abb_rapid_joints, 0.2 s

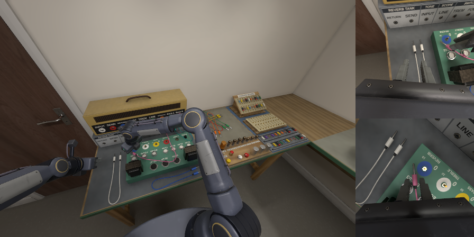R joints -14 64 36 74 -57 57 22, 532 124 101, 19 18 -97, 70 -72 0, 22. L joints 44 10 30 122 -17 13 -19, 468 289 172, 59 -14 -80, -23 -97 0, 28. Torso joints 524. Base. Head -16 41. Camera 54 -22 726, 72 -21 -66, -28 -96 0
T_ROB_R: MoveAbsJ [-14.1,64.4,35.7,74.5,-57.4,57.1,21.7], vmax, fine, tool0;
T_ROB_R: g_MoveTo 21.8;
T_ROB_L: MoveAbsJ [43.6,9.7,30.3,122.3,-17.3,12.7,-19.4], vmax, fine, tool0;
T_ROB_L: g_MoveTo 27.6;
Set_torso [523.6];
Set_base [0.0,0.0,0.0];
Set_head [-16.2,41.0];

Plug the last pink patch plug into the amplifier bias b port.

T_ROB_R: MoveAbsJ [-14.3,65.9,35.3,73.0,-57.4,57.3,20.6], vmax, fine, tool0;
Set_base [0.1,0.0,0.0];
Set_head [-16.0,41.0];
